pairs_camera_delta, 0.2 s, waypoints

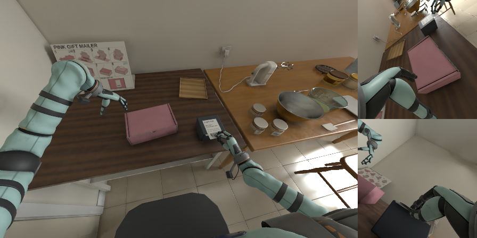R 186 85 573, -51 -28 81, -8 -93 -37, 0, tips 13 35 104, 18 44 106, 3 48 105. L -291 -37 539, -23 71 66, -76 29 -58, 81, tips 13 11 103, 18 -89 104, 3 -89 105. Base. Head -11 43. Camera 580, 3 -61 -79

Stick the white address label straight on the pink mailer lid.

R: position x=+0 y=-6 z=-5 rotation rx=-0.2 ry=+0.1 rz=-0.1 grip=+1 thumb thumb_x=+1 thumb_y=+10 thumb_z=-4 index index_x=-1 index_y=-9 index_z=-4 middle middle_x=+0 middle_y=-5 middle_z=-2 | L: position x=+0 y=+0 z=+0 thumb thumb_x=+0 thumb_y=-1 thumb_z=+0 index index_x=+0 index_y=+0 index_z=+0 middle middle_x=+0 middle_y=+0 middle_z=+0 | base forward=+0 left=+0 turn_left=+0.0 | head pan=+0.1 tilt=+0.0
